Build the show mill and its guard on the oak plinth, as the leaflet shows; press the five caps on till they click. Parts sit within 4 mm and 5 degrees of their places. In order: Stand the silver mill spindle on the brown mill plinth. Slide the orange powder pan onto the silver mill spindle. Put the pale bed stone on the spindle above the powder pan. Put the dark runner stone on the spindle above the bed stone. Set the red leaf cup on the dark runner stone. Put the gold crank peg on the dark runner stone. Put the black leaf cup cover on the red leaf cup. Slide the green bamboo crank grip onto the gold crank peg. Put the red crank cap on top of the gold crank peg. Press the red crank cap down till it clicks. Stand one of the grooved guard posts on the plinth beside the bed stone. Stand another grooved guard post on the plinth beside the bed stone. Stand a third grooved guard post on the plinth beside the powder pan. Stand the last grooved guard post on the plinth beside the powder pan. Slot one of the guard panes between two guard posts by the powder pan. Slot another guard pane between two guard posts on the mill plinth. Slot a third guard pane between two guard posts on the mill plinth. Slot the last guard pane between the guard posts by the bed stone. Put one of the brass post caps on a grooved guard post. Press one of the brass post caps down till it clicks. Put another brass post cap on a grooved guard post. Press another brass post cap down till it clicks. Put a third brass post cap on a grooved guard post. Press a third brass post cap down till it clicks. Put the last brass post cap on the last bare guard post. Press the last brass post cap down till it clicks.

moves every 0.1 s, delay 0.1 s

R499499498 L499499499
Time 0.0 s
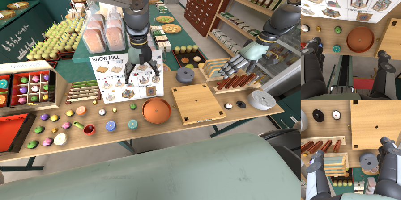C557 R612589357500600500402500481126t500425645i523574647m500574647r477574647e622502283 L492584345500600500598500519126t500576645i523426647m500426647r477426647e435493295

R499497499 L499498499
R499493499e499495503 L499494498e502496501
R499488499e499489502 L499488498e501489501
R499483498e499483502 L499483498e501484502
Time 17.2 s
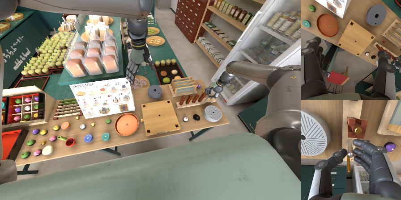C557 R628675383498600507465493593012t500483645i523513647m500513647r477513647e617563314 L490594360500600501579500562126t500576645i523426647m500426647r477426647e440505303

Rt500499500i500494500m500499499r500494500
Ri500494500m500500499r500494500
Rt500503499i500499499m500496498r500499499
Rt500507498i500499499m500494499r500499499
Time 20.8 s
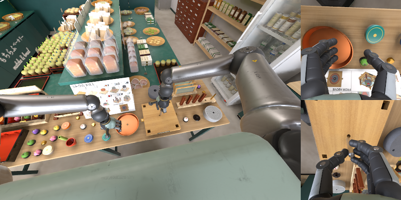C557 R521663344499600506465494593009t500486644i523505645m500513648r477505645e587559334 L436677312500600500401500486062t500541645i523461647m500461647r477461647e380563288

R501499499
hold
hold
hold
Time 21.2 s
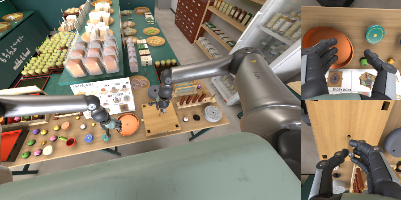C557 R521663343498600506465494593009t500486644i523505645m500513648r477505645e587559334 L436678312500600500401500486062t500541645i523461647m500461647r477461647e379564288

R501500500 L501498498
hold
hold
hold
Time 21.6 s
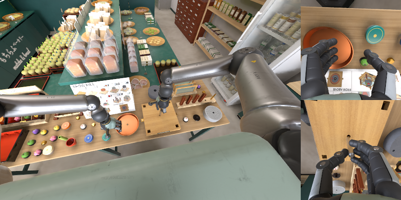C557 R521664344498600506465494593009t500486644i523505645m500513648r477505645e588559334 L436677311500600500401500486062t500541645i523461647m500461647r477461647e380563288

R501500499
R500502500
R500504500
R499504500
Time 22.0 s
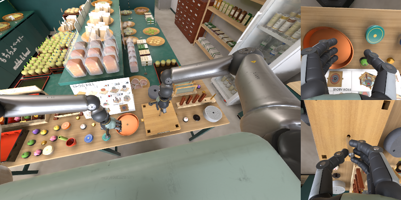C557 R521664344498600506465494593009t500486644i523505645m500513648r477505645e588560334 L436677311500600500401500486062t500541645i523461647m500461647r477461647e380563288

R499504500
R499504500
R500504499
R500504499
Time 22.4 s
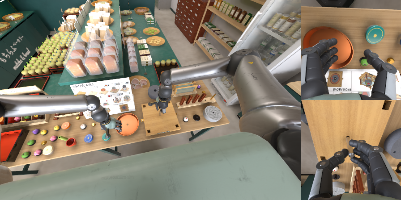C557 R521667344498600506465494593009t500486644i523505645m500513648r477505645e587561334 L436677311500600500401500486062t500541645i523461647m500461647r477461647e380563288

R500503499
R501502499
R501503498
R501504498
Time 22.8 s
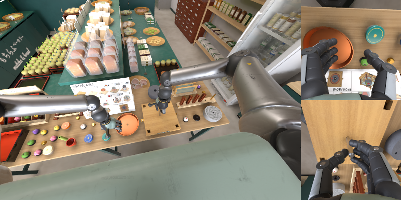C557 R521668344498600506465494593009t500486644i523505645m500513648r477505645e586562334 L436677311500600500401500486062t500541645i523461647m500461647r477461647e380563288

R500504498
R500504497
R501505497
R501505497
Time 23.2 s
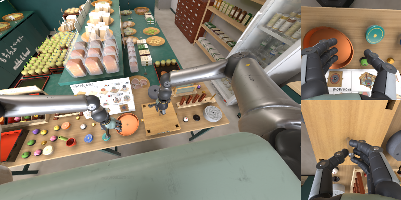C557 R521671344499600506465494593009t500486644i523505645m500513648r477505645e586564334 L436677311500600500401500486062t500541645i523461647m500461647r477461647e380563288

R501504498
R500504498
R500504498
R501504497
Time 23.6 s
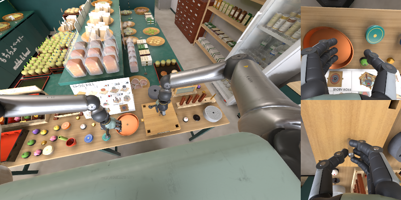C557 R521673343498600506465494593009t500486645i523505645m500512647r477505645e586566333 L436677311500600500401500486062t500541645i523461647m500461647r477461647e380563288

R501503498
R500502499
hold
hold
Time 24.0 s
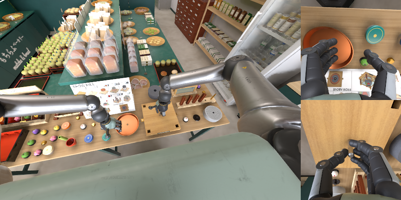C557 R521675343498600506465494593009t500486645i523505645m500512647r477505645e586567333 L436677311500600500401500486062t500541645i523461647m500461647r477461647e380563288

hold
R501500499t500503499m500494498
Rt500501500m500499500
Rt500499500m500501500
Ri500501500r500501500
Rt500499500i500502500m500501500r500502500
Rt500498500i500503500r500503500
Rt500495499i500505500m500504499r500505500
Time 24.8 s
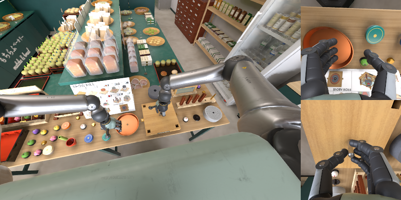C557 R521675343498600506465494593012t500484645i523506645m500514648r477506645e586567333 L436677312500600500401500486062t500541645i523461647m500461647r477461647e380563289

Rt500492500i500511501m500506499r500511501
Rt500494500i500511501m500505499r500511501
Rt500497501i500509501r500509501
hold
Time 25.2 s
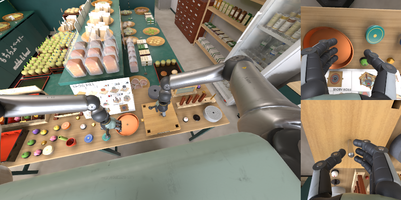C557 R521675343498600506465494593023t500478645i523516646m500519647r477516646e586567333 L436677311500600500401500486062t500541645i523461647m500461647r477461647e380563289

Rt500501500
R500495499 L500500499500498500500t500497500i500503500m500503500r500503500
R500484499e500490502 L500503499500492500500t500494500i500506500m500506500r500506500
R499475499500499500500t500503500i500498500m500497500r500498500e500483503 L500505499500488500500t500491500i500510500m500510500r500510500
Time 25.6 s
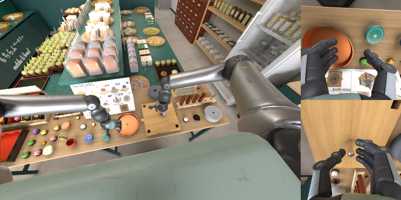C557 R521674343498600506465494593024t500478645i523519646m500520647r477519646e586566333 L436678312500600499401500483060t500540645i523462647m500462647r477462647e380563288

R496475498500495499500t500503499i500499500m500499500r500499500 L500505499500486500500t500488500i500511500m500511500r500511500
R489482497500488499500t500501500i500500501r500500501 L500505499500486500500t500488500i500512500m500512500r500512500
R481495497499479499500t500501500i500501500m500499500r500501500 L500506499500487501500t500488500i500512500m500512500r500512500
R475504498499473498500t500503499i500498499m500498499r500498499 L500506499501486501500t500488500i500511500m500511500r500511500
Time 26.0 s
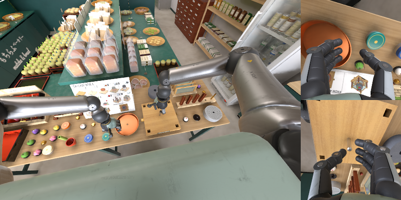C557 R517664343498600506453494588020t500480645i523518647m500518647r477518647e585560335 L436680312500600499407500463037t500529645i523474647m500474647r477474647e379566288

R473509498500471498500t500499500i500499500m500499500r500499500 L501506500501486500500t500491498i500505499m500505499r500505499e502504501
R473510497500470498500t500502500i500498500m500499500r500498500 L501506499500487500500t500499500i500501500m500501500r500501500
R473510497499469498500t500505499i500497500m500498500r500497500e466501505 L501505499500487500500t500499500i500502500m500502500r500502500
R474510498499469499500t500506498i500497499m500497499r500497499e465499504 L501504499500488500500t500492498i500505499m500505499r500505499
